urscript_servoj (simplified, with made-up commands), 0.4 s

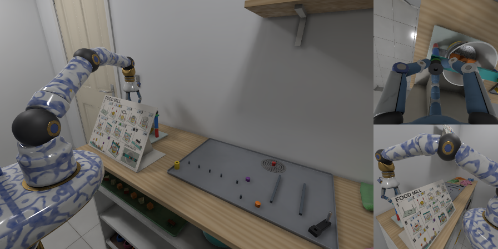R joints -30 53 -11 49 9 78 125, 618 262 181, 1 0 -100, -24 -97 0, 25, tips 0 -21 145, 17 11 145, -18 10 145. Torso joints 578. Base. Camera -93 -647 504, 76 53 -38, 57 -82 0
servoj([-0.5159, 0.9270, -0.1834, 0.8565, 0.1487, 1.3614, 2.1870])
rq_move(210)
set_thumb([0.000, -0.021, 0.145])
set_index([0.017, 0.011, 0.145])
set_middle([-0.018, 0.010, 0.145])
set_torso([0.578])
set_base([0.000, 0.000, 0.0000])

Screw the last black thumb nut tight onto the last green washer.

servoj([-0.5523, 0.9350, -0.2742, 0.8547, 0.2222, 1.3699, 2.6555])
rq_move(206)
set_thumb([0.000, -0.022, 0.145])
set_index([0.019, 0.011, 0.145])
set_middle([-0.020, 0.011, 0.145])
set_base([0.000, 0.000, 0.0001])
